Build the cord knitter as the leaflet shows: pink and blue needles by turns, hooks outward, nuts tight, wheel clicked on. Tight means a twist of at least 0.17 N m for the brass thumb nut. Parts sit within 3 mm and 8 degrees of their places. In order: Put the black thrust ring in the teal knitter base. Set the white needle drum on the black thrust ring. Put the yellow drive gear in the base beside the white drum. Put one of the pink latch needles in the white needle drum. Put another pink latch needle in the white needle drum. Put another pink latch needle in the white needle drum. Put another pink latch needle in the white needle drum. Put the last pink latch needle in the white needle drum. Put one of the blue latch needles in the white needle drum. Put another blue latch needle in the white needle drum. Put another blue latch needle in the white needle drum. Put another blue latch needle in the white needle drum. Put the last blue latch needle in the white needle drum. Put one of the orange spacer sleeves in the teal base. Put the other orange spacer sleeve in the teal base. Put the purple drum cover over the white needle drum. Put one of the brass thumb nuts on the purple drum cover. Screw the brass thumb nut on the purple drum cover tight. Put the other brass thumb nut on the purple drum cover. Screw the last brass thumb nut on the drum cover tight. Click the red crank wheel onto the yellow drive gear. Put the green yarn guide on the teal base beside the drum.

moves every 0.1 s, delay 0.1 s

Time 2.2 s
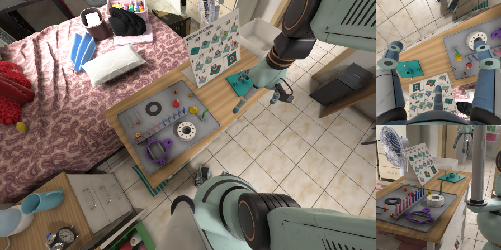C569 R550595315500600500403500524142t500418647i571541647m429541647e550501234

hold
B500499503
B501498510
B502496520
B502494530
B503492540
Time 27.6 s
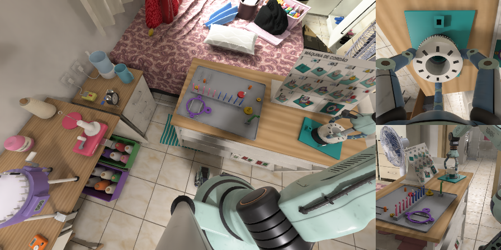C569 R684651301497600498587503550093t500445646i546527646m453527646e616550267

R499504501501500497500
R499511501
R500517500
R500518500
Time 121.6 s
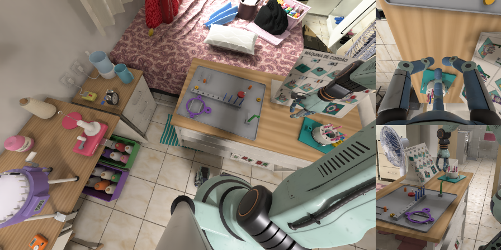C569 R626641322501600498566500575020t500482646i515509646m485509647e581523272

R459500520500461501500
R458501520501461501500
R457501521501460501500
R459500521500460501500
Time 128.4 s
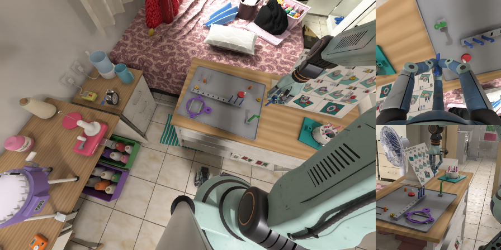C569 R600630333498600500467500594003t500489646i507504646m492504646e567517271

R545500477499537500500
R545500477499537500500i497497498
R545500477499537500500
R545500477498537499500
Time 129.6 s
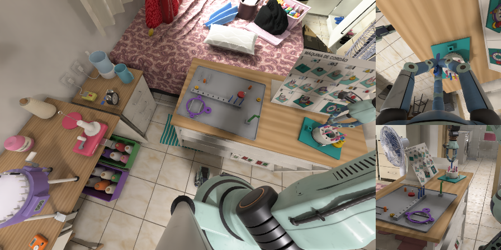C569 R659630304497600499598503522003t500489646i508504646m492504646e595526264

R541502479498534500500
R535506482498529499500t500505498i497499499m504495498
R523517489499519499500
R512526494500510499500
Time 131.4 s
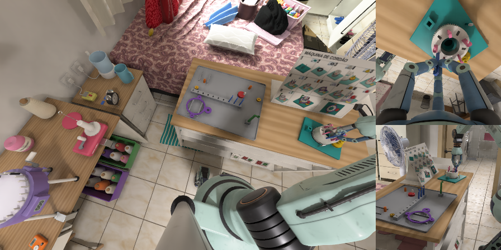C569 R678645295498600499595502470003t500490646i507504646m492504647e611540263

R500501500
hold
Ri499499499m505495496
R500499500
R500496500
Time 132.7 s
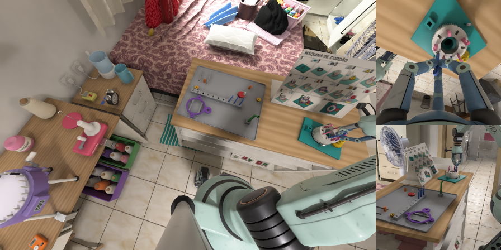C569 R678642295497600499595502470003t500490646i507504646m492504647e610539263

R501505499502501502500
R501508499
R500509500
R500508500
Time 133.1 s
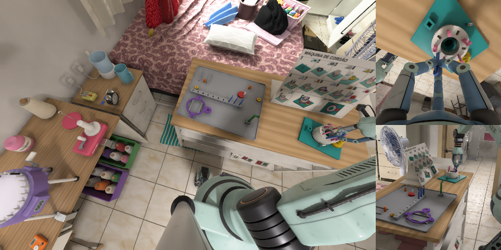C569 R678645294495600501595505469003t500490646i507504646m492504647e612540262

hold
R500502500
hold
hold
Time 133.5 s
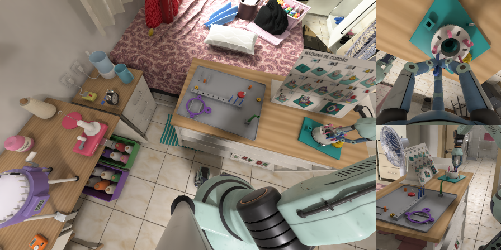C569 R678646294495600501595505469003t500490646i507504646m492504647e612541263

R500505500
R500512500
R500517500
R500519500
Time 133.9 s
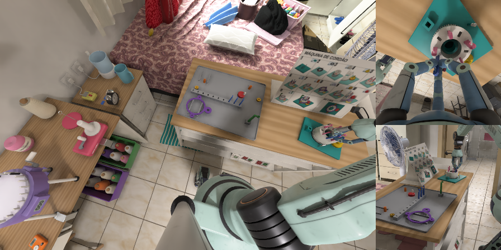C569 R678650295495600501595505469003t500490646i507504646m492504647e613542263

R500517500
R500511500t500503498i499500500m503496498
R500505500t500501499m501499499
Rt500499500i501501500m499501500
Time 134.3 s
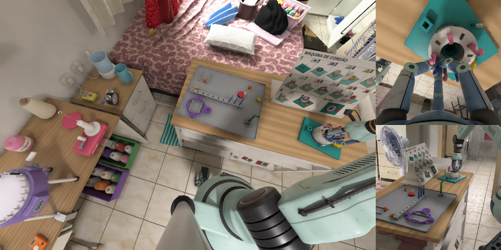C569 R678655295495600501595505469003t500489646i507504646m492504646e615545264

Rt500497500i503502500m497502500
Rt500495500i504502500m496502500
hold
Rt500499500i503501500m496501501
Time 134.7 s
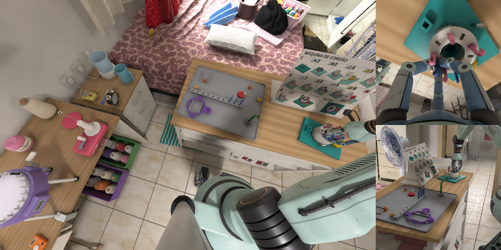C569 R678656295495600501595505469009t500485646i510506646m490506646e615546264

Ri502501500m497501501
Rm497501501
Rm497501501
Rm497501501
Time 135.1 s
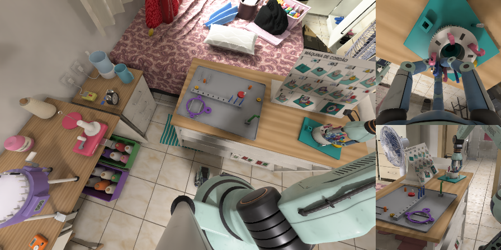C569 R678656295495600501595505469012t500485646i512507646m488507646e615546264

Rm497501501
hold
R500500500
R500493500
R500485500m497501501
R500475500m499501500
R498469500i501501501m501500500
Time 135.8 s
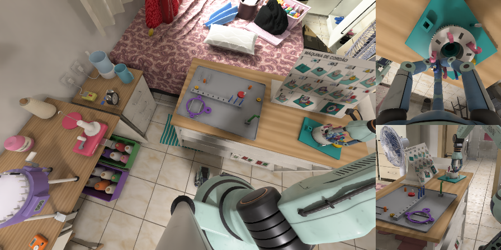C569 R678653295495600501595505469014t500485646i512507646m486507647e614544264

R491471505500496500500t500499501
R480479511500492500500m501500500
R465489518500487500500
R454497524500483500500t500498500i503502500m498502500
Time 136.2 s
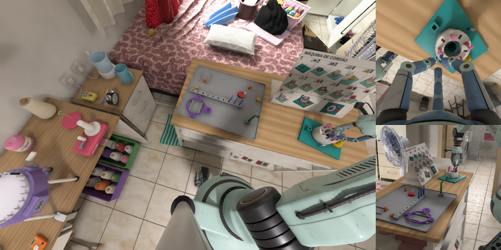C569 R674641297496600501597505475015t500484647i513507647m486507647e608537263

R448500527501481499500
R446500528501480499500
R445500528501480500500
R445501528500480500500
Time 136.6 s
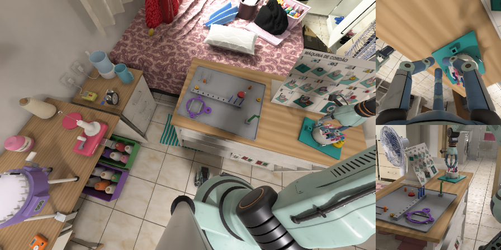C569 R653641308497600501600503502020t500483647i515509647m485509647e595528267

R445501529500479500500
R445500529501479500500
R445500528501480500500
R445500528500480500500
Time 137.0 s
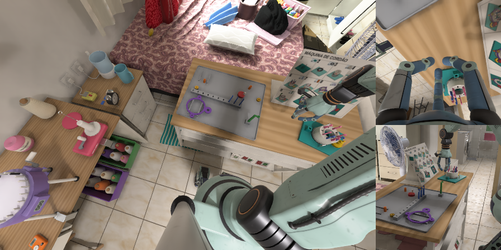C569 R629641320498600501594502533020t500482647i516509647m484509647e583523271

R446500528500480500500
R446501529501480500500
R445501528501479500500
R446500528500480500500
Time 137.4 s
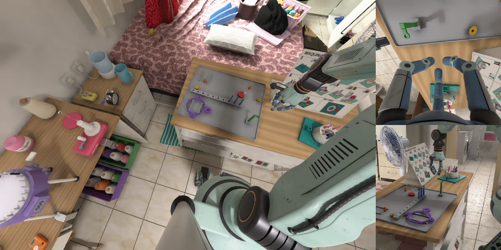C569 R605641332499600500580501560020t500482647i516509647m484509647e572521275

R446500528500480500500
R445501528500479500500
R446501528500480500500
R448501527500481501500
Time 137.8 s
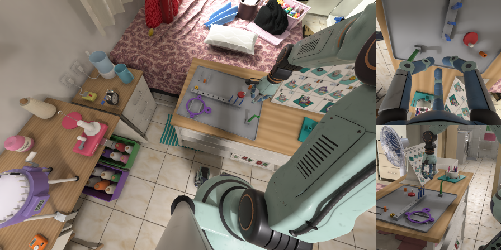C569 R581641344500600500558500582020t500482647i516509647m484509647e562522280

R455504524501483501500
R466509518501487500500
R480513511500492500500
R491514505
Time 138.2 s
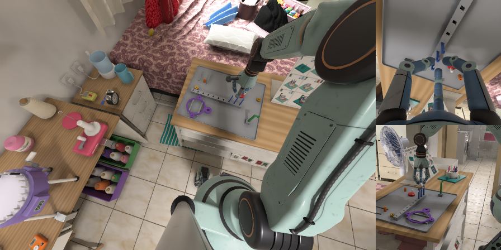C569 R561643354501600500536500593020t500482647i516509647m484509647e555526286

R498510501
hold
hold
hold
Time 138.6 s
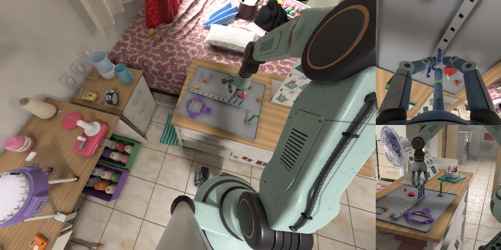C569 R559647355500600500533500594020t500482647i516509647m484509647e554529289

R501505501
R501511501501499501500
R501519501
R500524500
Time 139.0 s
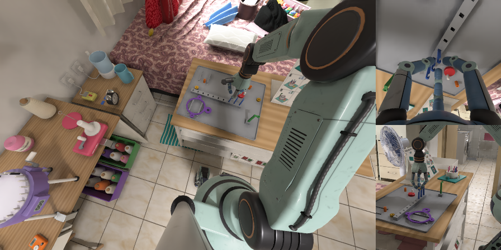C569 R559650355500600500533500595020t500482647i516509647m484509647e554530290

R500521500
R500514500
R500507500
hold
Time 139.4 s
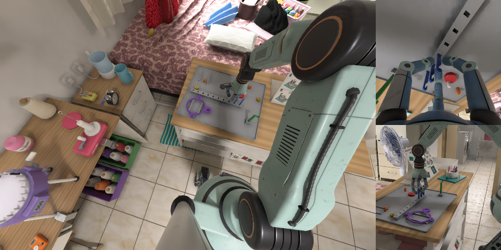C569 R559658355499600500532500595020t500482647i516509647m484509647e555534294

hold
Rt500506500i496497500m505497500
hold
Rt500506500i495497500m505497500
Rt500506500i495498500m505497500
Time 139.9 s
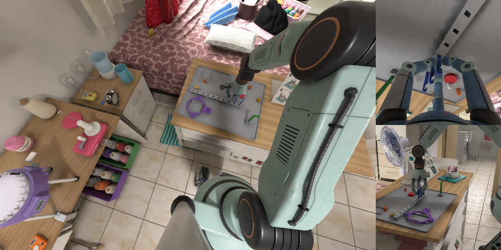C569 R559659355499600501532500595013t500487647i513507647m487508647e555534294

Rt500506500i495498500m505497500
Rt500506500i495497500m505497500
R500499500t500502498i497498498m503498498
R500495500t500504496i493496495m507496495
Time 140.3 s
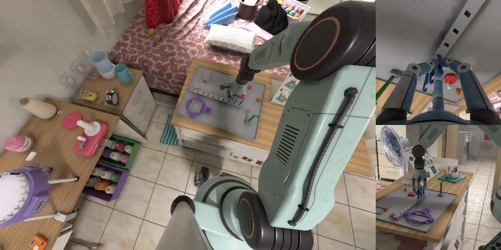C569 R559659355499600501532500595003t500493648i510506648m491505648e555534294

R500488500t500504497
R500480500i494497497
R500474499
R500477500
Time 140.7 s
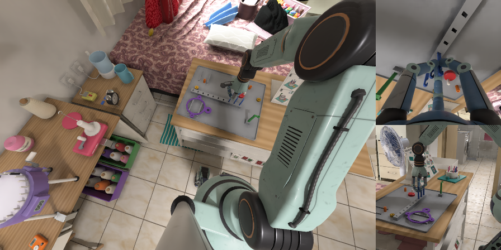C569 R559654355500600501532499595002t500493646i509505646m492504647e554531291

R500484500m506498497
R500492500
hold
hold
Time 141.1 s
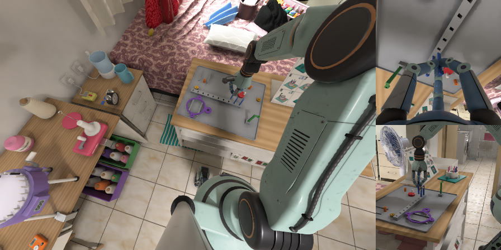C569 R559646355500600501532499595002t500493646i509505647m492505647e554528288

hold
R500493500
R501485500
R507475498500498500500
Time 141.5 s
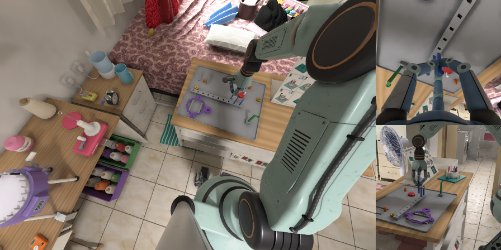C569 R559644355500600501532500595002t500493646i509505647m492505647e554527287

R515470494500495500500
R529477487500490500500
R543488481500486500500
R550496479499483500500
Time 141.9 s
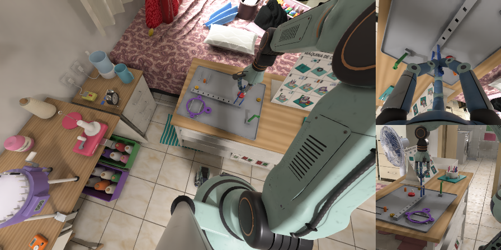C569 R569634351499600501522499598002t500493646i509505647m492505647e556522281

R553498478500482500500
R554499477500482500500i493498496
R555498476500481500500
R555499476500481500500
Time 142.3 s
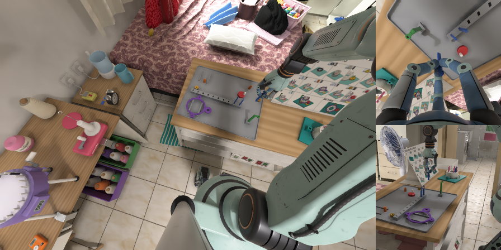C569 R592633342498600501495499600002t500493646i509505646m492505647e565520276

R555499477500481500500
R555499477500481500500
R555499477500481499500
R555499477500481499500
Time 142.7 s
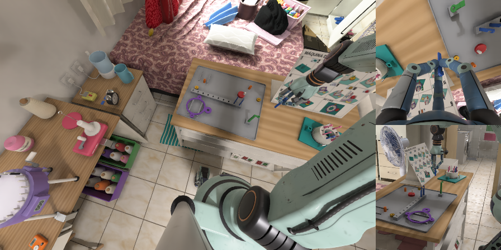C569 R615632332497600501468498595002t500493646i509505646m492505647e574520273

R555499477500481500500
R554499477501482500500
R555499477501482499500
R555499477501481499500
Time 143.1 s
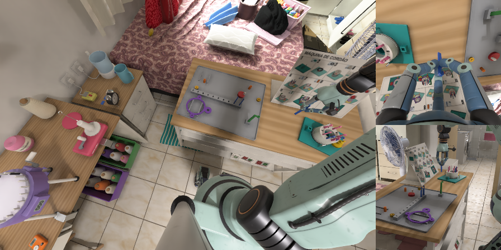C569 R639632322497600501443497582002t500493646i509505646m492505647e585524271

R555499477500481500500
R554499477500481500500
R553500477501482499500
R547502480501484499500
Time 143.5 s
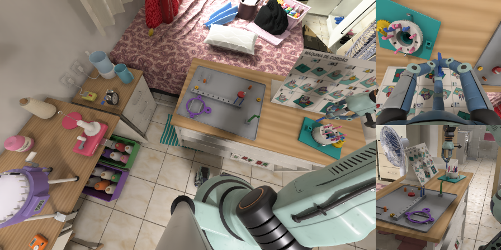C569 R663631312496600501422496563002t500494646i509505646m492505647e598531268

R538506483500487499500
R524517490500492499500
R511526496500496499500
R503525499
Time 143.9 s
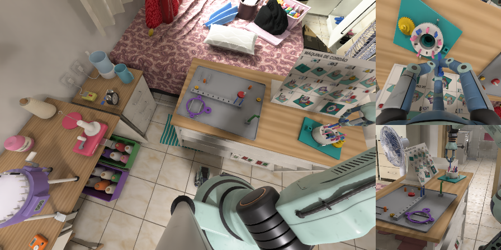C569 R677636306496600501413496549002t500494646i509505646m492505647e609540267

R500518500
R500510500
hold
hold
